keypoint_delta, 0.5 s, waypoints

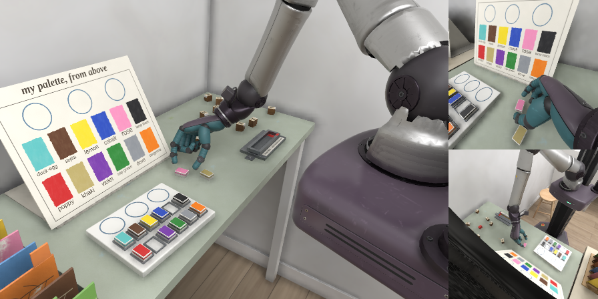R -66 459 715, -22 80 -56, -93 0 37, 26, tips 15 18 124, 15 75 125, 6 43 74, -10 40 66, -21 39 60. Base. Camera 496, 3 50 86, 100 -6 0

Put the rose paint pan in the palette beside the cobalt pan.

R493520500491499503514500494t500508500i500493500m500500499r500500499l500501499 B500500500
